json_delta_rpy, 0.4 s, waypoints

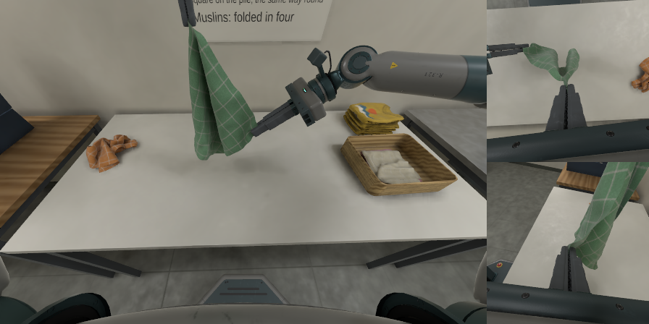R 506 -37 284, -9 81 -58, 99 11 0, 2. L 588 112 512, 0 0 -100, -12 99 0, 2. Base. Head 0 49. Camera 133 -1 576, 66 0 -75, 0 -100 0

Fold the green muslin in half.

{"right": {"position": {"x": -16.5, "y": -42.6, "z": 25.2}, "rotation": {"roll": -11.6, "pitch": -1.3, "yaw": -2.0}, "grip": 0.00}, "left": {"position": {"x": -30.8, "y": 13.8, "z": -10.7}, "rotation": {"roll": -0.4, "pitch": 0.1, "yaw": 19.5}, "grip": 0.00}, "base": {"forward": 0.0, "left": 0.1, "turn_left": 0.0}, "head": {"pan": 0.0, "tilt": -0.2}}
